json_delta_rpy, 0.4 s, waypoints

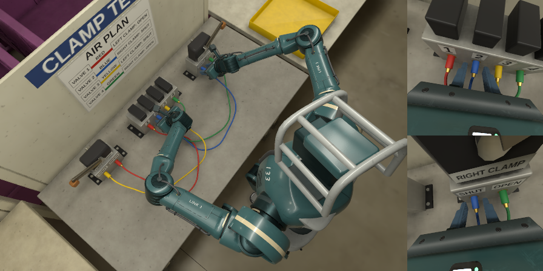R 617 -283 59, 64 1 -76, 2 -100 0, 35. L 616 33 59, 65 0 -76, 1 -100 0, 35. Base. Camera 145 322 1213, 22 -27 -94, -79 -62 -1

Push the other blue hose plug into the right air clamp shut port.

{"right": {"position": {"x": -36.0, "y": -2.7, "z": 50.0}, "rotation": {"roll": 0.1, "pitch": -0.4, "yaw": -0.8}, "grip": 0.44}, "left": {"position": {"x": -28.1, "y": 3.4, "z": 50.0}, "rotation": {"roll": 0.0, "pitch": 0.0, "yaw": 0.1}, "grip": 0.44}, "base": {"forward": 0.6, "left": -0.1, "turn_left": 0.0}}
